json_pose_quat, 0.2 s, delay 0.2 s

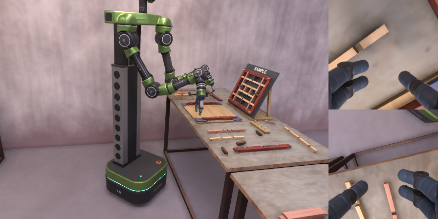R 611 -130 149, 0 0 -100, -60 80 1, 39, tips 0 -29 145, 12 27 147, -12 27 147. L 381 587 63, -2 0 -100, 100 6 -2, 39, tips 0 29 146, 12 -27 147, -12 -27 146. Base. Camera 1172 -1479 677, -49 80 -34, 84 54 5
{"right": {"position": [0.611, -0.130, 0.149], "rotation": [0.001, 0.316, -0.949, -0.002], "gripper": 0.039, "thumb": [0.000, -0.029, 0.145], "index": [0.012, 0.027, 0.147], "middle": [-0.012, 0.027, 0.147]}, "left": {"position": [0.381, 0.587, 0.063], "rotation": [0.006, -0.684, -0.729, 0.008], "gripper": 0.039, "thumb": [0.000, 0.029, 0.146], "index": [0.012, -0.027, 0.147], "middle": [-0.012, -0.027, 0.146]}, "base": [0.000, 0.000, 0.000]}

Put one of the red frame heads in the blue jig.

{"left": {"position": [0.380, 0.726, 0.064], "rotation": [0.003, -0.456, -0.890, 0.002]}}
